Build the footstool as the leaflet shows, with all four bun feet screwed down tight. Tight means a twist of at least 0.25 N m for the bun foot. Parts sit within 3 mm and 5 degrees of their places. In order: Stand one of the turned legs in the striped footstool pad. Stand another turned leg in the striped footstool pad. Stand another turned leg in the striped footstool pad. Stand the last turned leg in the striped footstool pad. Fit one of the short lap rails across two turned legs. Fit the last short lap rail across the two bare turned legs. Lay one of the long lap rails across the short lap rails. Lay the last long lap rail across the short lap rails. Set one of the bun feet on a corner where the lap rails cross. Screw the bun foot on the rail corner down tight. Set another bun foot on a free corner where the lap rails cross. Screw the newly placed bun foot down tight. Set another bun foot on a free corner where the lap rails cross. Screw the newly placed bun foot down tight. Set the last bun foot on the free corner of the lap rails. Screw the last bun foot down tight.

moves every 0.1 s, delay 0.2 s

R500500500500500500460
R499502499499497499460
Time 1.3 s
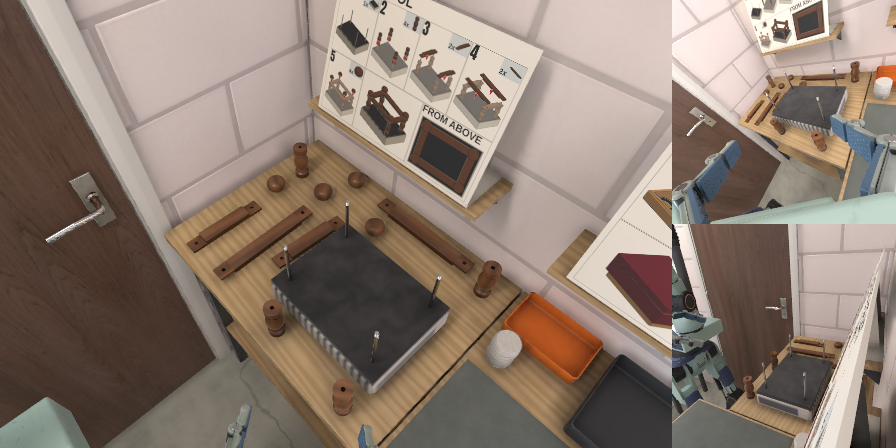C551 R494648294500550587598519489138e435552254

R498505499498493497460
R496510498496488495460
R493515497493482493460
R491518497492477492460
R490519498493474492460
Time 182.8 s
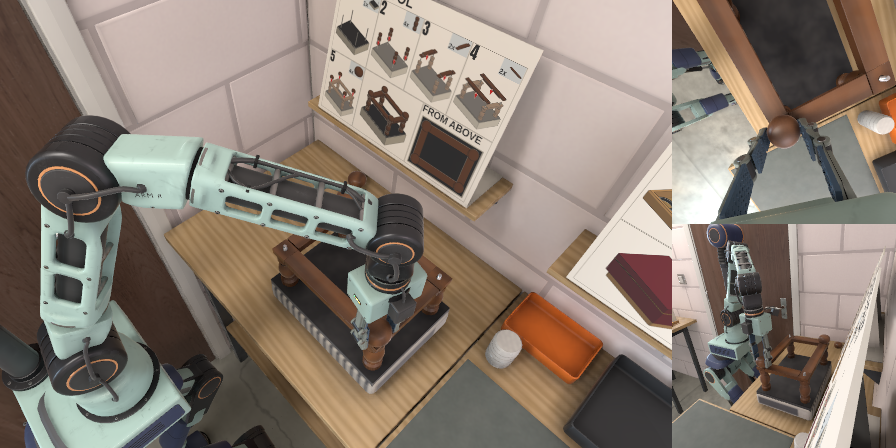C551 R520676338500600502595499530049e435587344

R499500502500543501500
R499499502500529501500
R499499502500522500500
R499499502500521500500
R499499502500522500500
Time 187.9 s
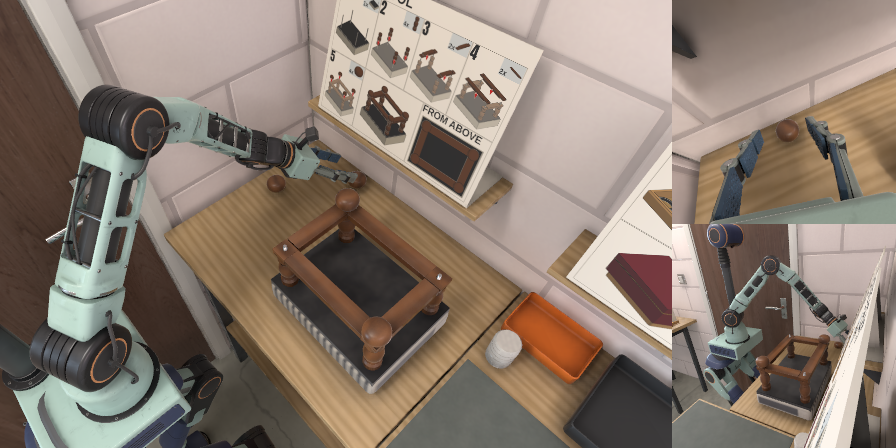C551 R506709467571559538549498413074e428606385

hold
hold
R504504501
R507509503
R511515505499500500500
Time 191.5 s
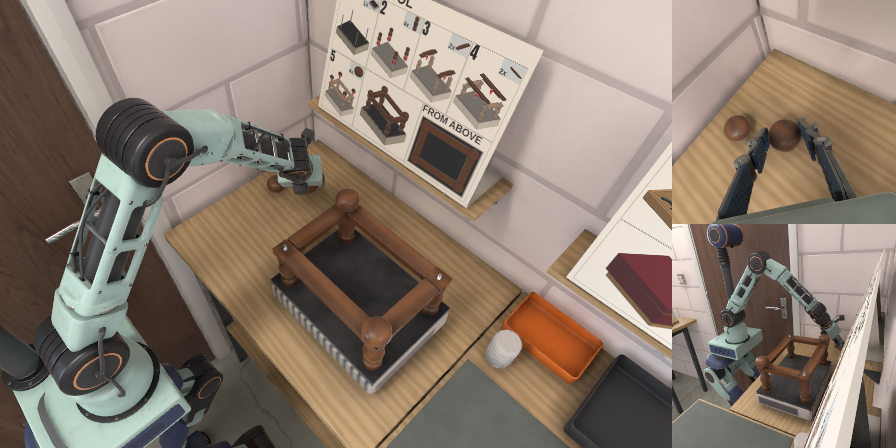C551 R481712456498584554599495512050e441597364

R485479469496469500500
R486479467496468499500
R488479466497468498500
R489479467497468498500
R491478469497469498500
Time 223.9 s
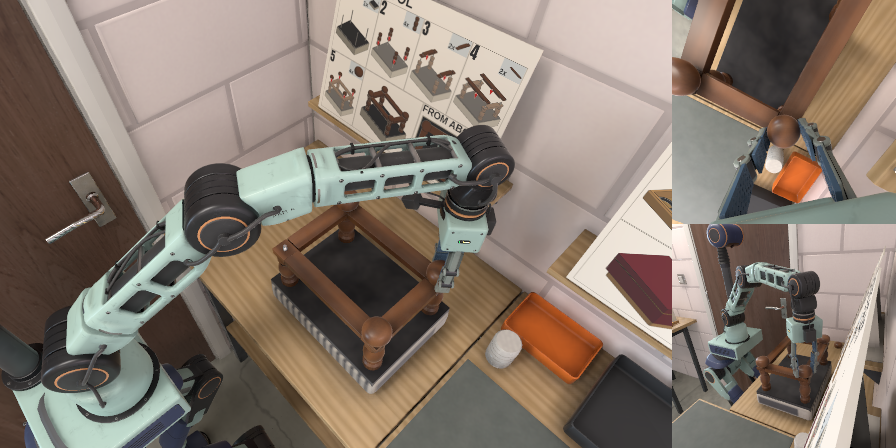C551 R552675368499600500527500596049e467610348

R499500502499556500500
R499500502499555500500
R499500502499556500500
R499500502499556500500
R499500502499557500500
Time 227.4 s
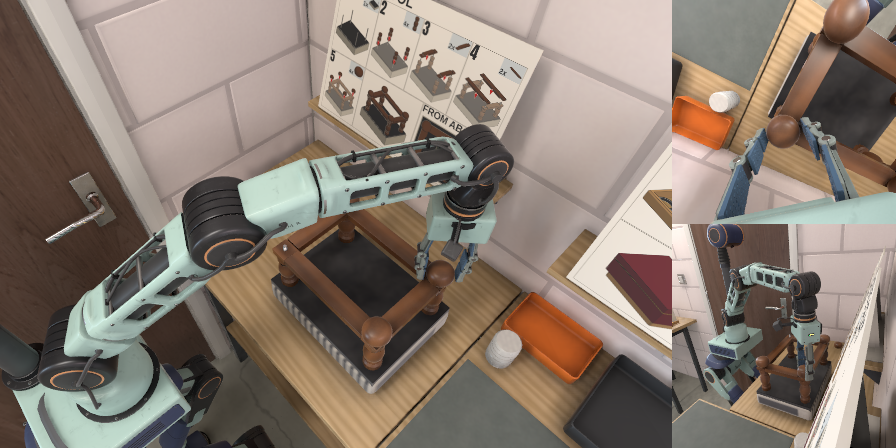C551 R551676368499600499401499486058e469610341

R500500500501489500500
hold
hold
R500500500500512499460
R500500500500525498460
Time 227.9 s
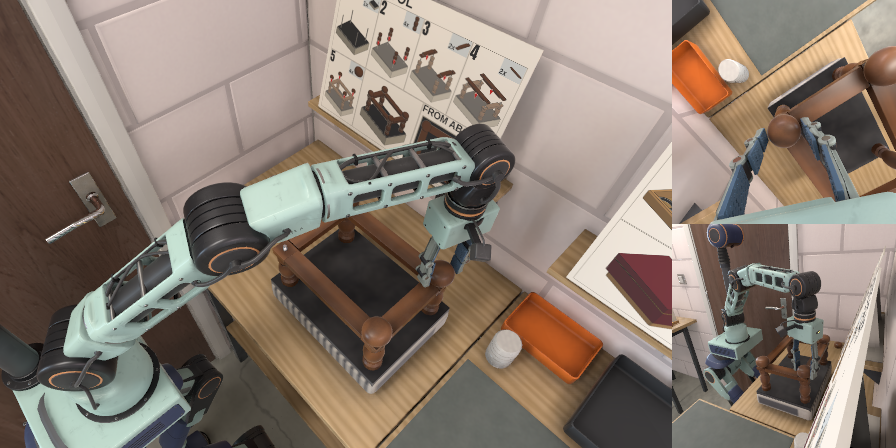C551 R551676368499600500409499458058e469610340

R500500500499539498460
R500500501499551499460
R500500500500556500490
R500500500500556499490
R500500500499556499490
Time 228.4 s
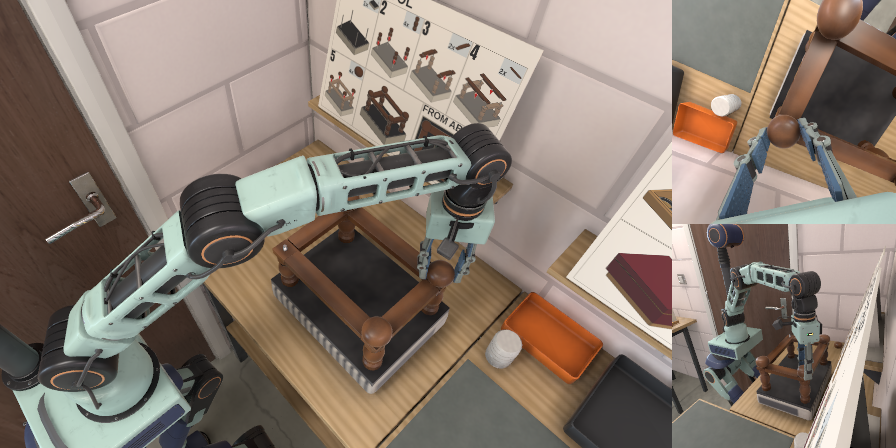C551 R551676368500600499406500534049e468609343

R500500501499556500500
R499500501499557500500
R499500501499556499500
R499500501499556499500
R499500501498557500500
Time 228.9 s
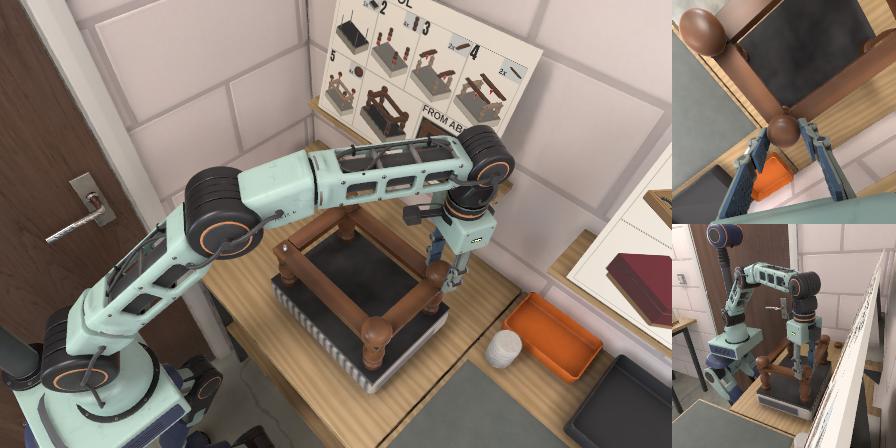C551 R552676368499600500485500599049e467609347

R499500501499557500500
R499500502499556500500
R499500502499556500500
R499500502499554500500
R499500502499542500500
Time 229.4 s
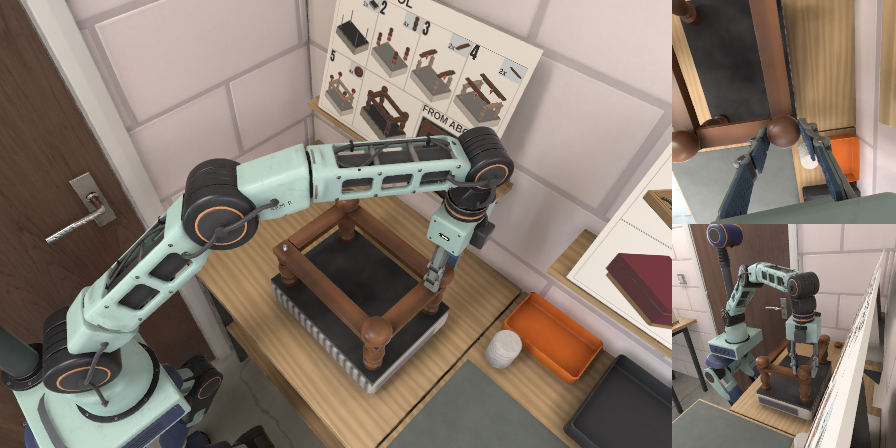C551 R552676368500600501586500552049e466609351

R499500503499529500500
R500500502500524500500
R500500502500522500500
R500500501500517500500
R500500499500512500500
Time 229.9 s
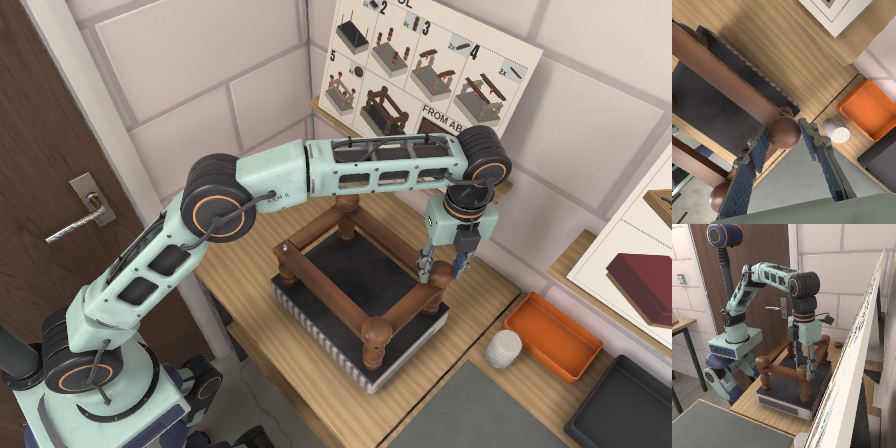C551 R551676368500600501600500507050e465610353

R500500499500509500500
R500500499500508500500
R500500500500508500500
R500500500500509500500
R500500500500514500500
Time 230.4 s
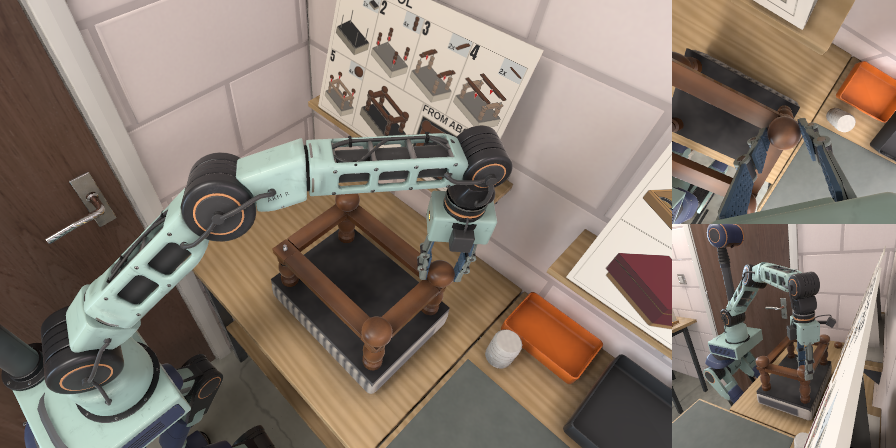C551 R551676368500600501599501489049e465610354

R500500500500518500500
R500500500499514500500
hold
hold
R499500500501501500524
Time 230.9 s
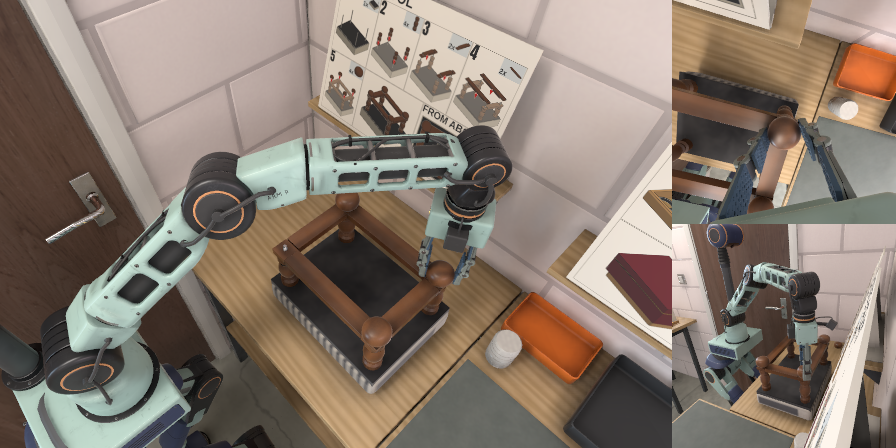C551 R552676368500600500596500471050e465611355

hold
hold
hold
hold
hold
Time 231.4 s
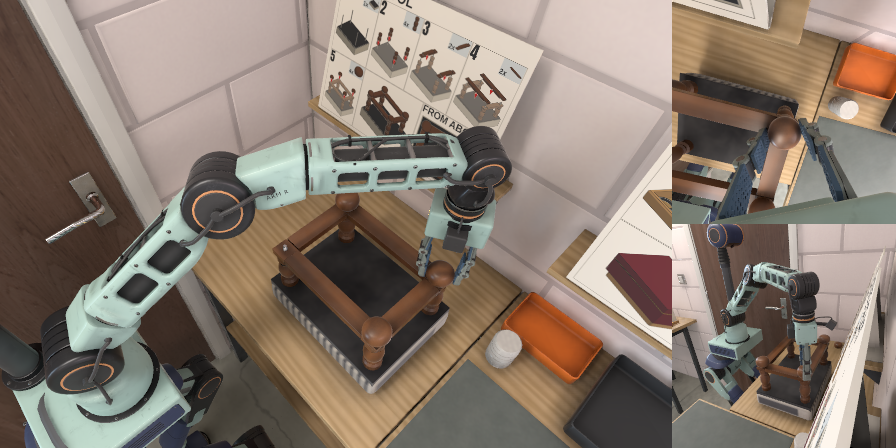C551 R551676368500600501596501471061e465610354

hold
hold
R500499500
R500492500
R500482501500499500500
R496470503500495500500
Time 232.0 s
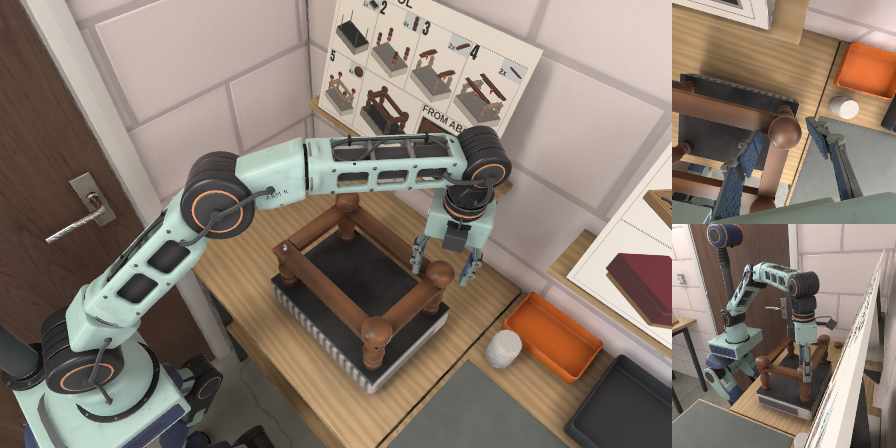C551 R551675368500600501595501470074e465610354

R491464507500490500500
R484471515500481499500
R477484521500473499500
R474493524500470499500
R476497524500469500500
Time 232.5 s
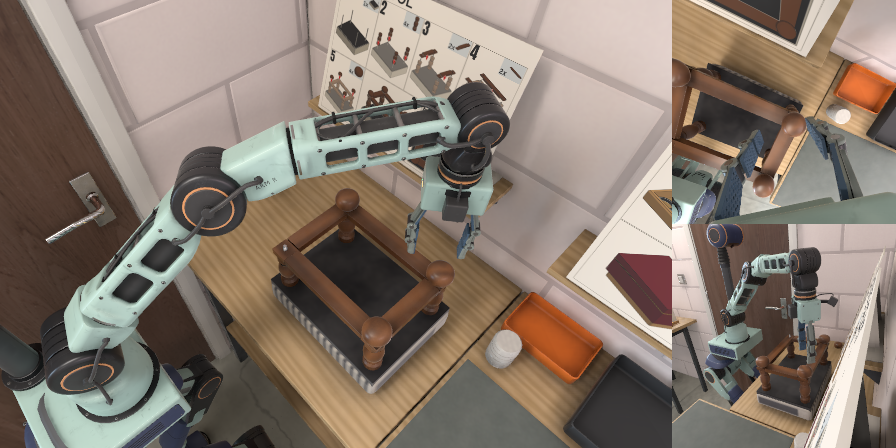C551 R544660375501600501600499498074e460605355

R477499525500470501500
R478500525500470501500
R477501526500469500500
R477501526500469500500
R477501526499470501500
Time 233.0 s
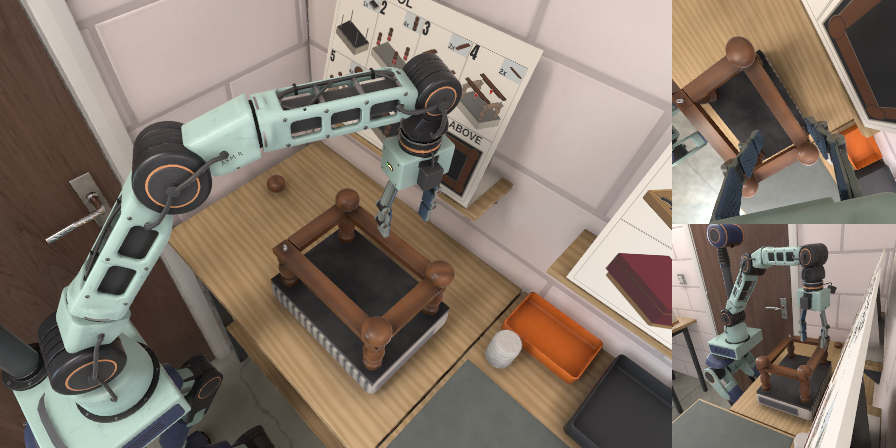C551 R532660389501600501584499554074e450598357

R477501527499470501500
R477502527500470501500
R477502527500469501500
R478502526500470500500
R477502527500470500500
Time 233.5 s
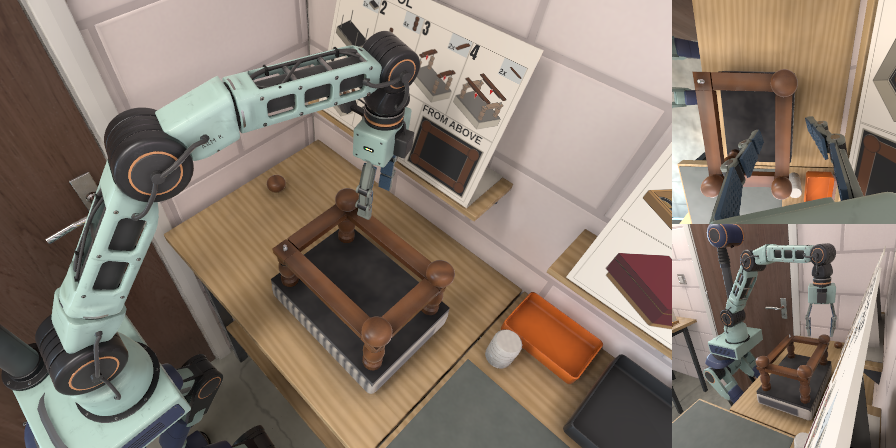C551 R519660403500600500540500592074e444596359

R476502527500469500500
R477503527500470500500
R477504527500470501500
R477504527500470501500
R478505526500470500500
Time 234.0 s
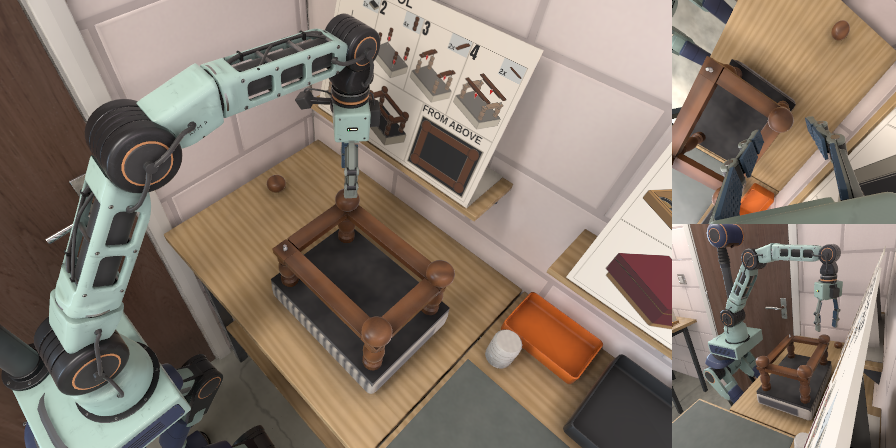C551 R506662419500600499482501598074e440595362

R477507525500470500500
R478510525500470501500
R478512525500469501500
R479514525500470500500
R479516523500470500500
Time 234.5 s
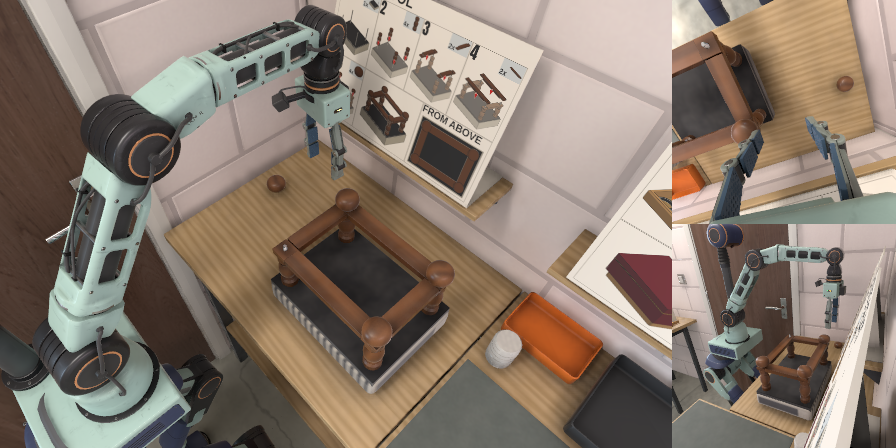C551 R493667434501600499426501568074e438596366

R479518523501469501500
R479519522500469501500
R479520522500470500500
R479521523500470500500
R478521522501470501500
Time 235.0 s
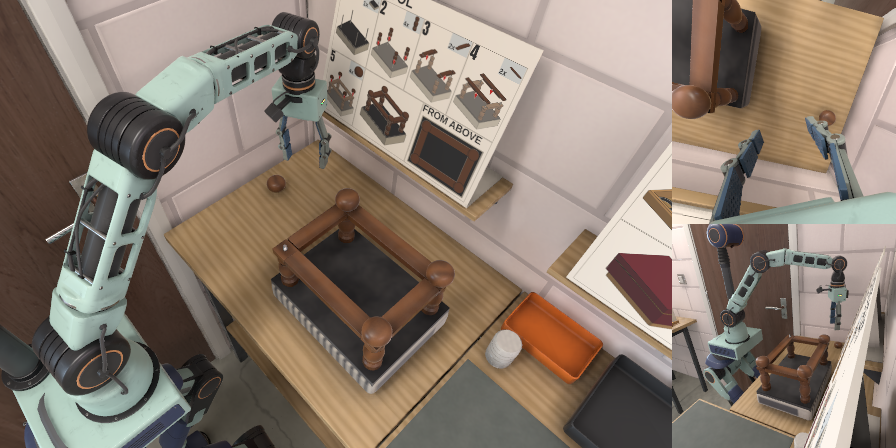C551 R483677446501600499402501521074e438599371

R478522522500469501500
R479522522500470500500e506511511
R479524523500470501500e506513512
R479525522500470501500
R478525522501470500500
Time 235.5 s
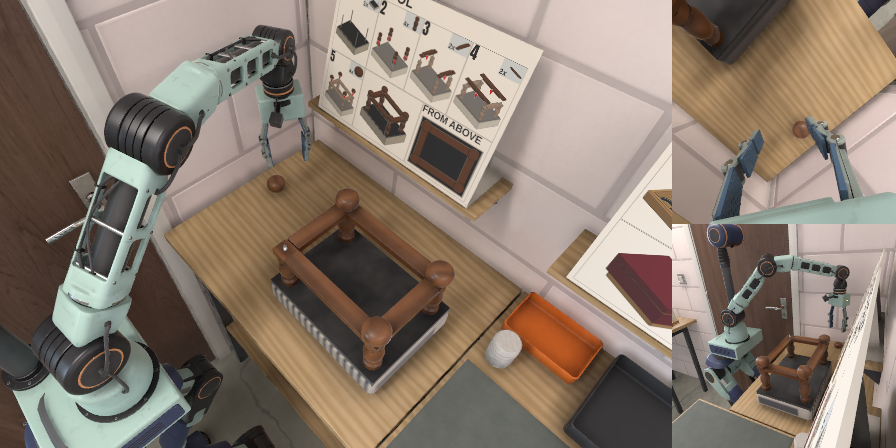C551 R471689458501600499407500464074e440605378

R479527521501472500500
R483527517500476500500
R489525512500485500500
R494520506501493500500
R499511501
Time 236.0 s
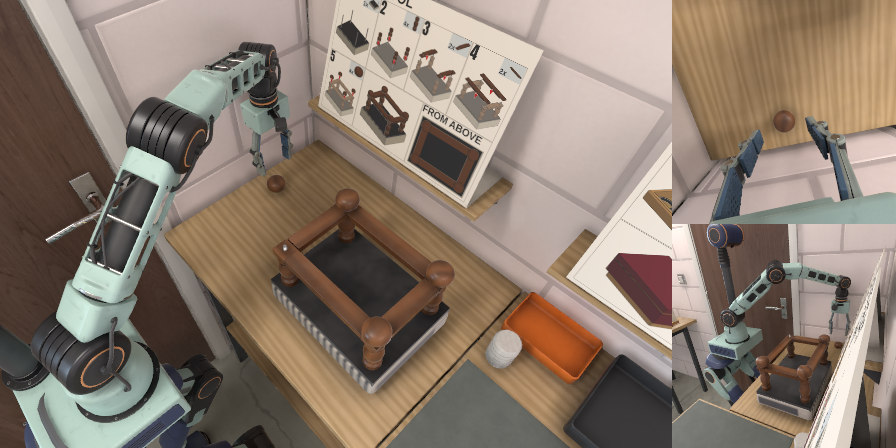C551 R461703469501600499434500425074e441613386

hold
hold
hold
R500505500
R500512500
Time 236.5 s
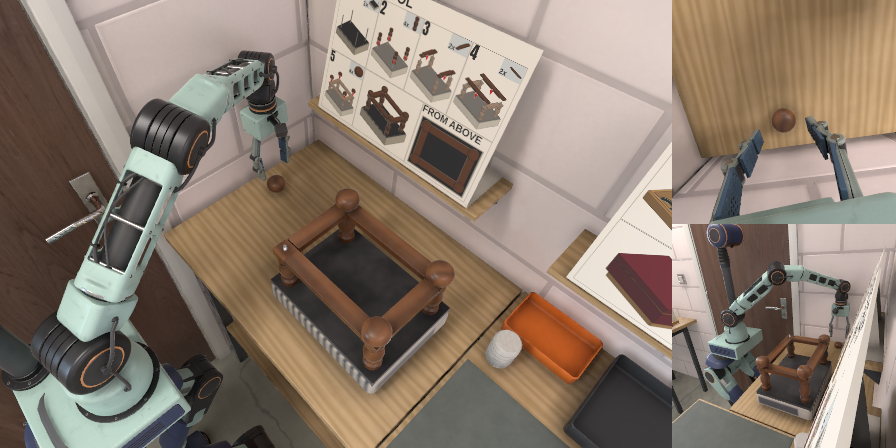C551 R461706469501600500435501424074e441613386

R500520501499500501500
R499524501
R499524501
R500520501
R500517500
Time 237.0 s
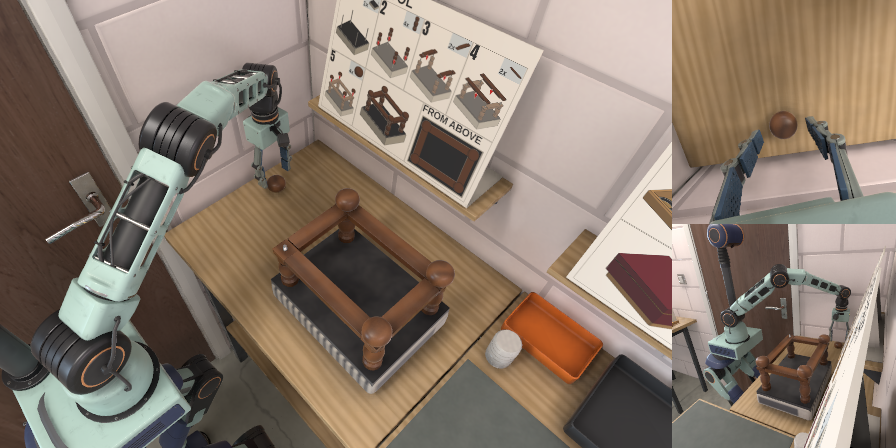C551 R461717469500600499435499424074e443617389

R500513500
R500507500
hold
hold
hold
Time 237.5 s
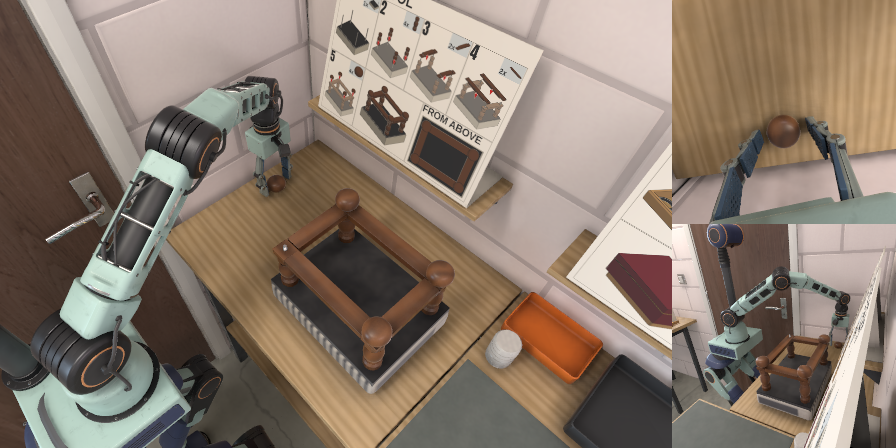C551 R461722469500600499435500424074e443620391

R500499500500500500460
R500500500500500500460
R500500500500500500460
R500500500500500500460
R500500500500500500460
R500500500500500500490
